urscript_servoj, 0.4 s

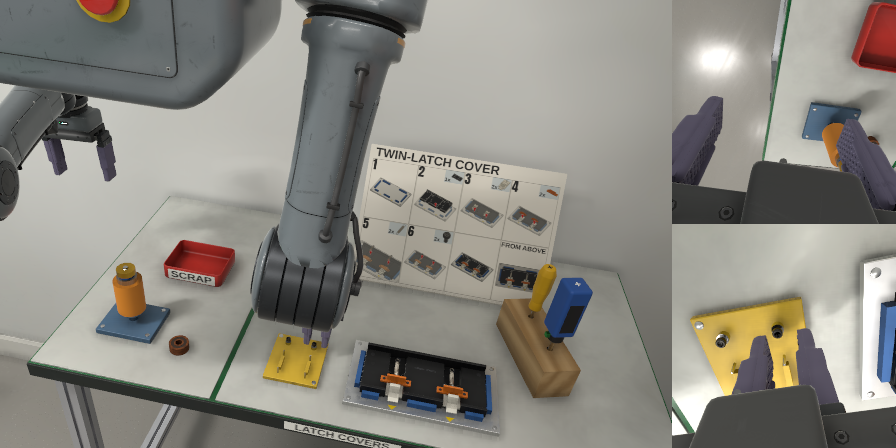R joints -24 -4 -7 87 14 -63 -7, 239 -191 850, 1 0 -100, 0 -100 0, 22. L joints -10 -5 14 110 4 -100 -18, 361 309 1049, 0 -6 -100, -1 -100 6, 94. Torso joints 725. Base. Camera -504 -308 1614, 82 11 -56, 19 -98 8
servoj([-0.4181, -0.0619, -0.1294, 1.5217, 0.2462, -1.0937, -0.1294]) # right
rq_move(194) # right
servoj([-0.1734, -0.0878, 0.2395, 1.9226, 0.0654, -1.7458, -0.3218]) # left
rq_move(0) # left
set_torso([0.725])
set_base([0.000, 0.000, 0.0000])

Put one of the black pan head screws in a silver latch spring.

servoj([-0.3849, -0.0722, -0.1254, 1.4441, 0.2386, -1.0570, -0.1209]) # right
servoj([-0.1729, -0.0886, 0.2404, 1.9224, 0.0653, -1.7460, -0.3226]) # left
set_base([0.000, 0.000, -0.0001])
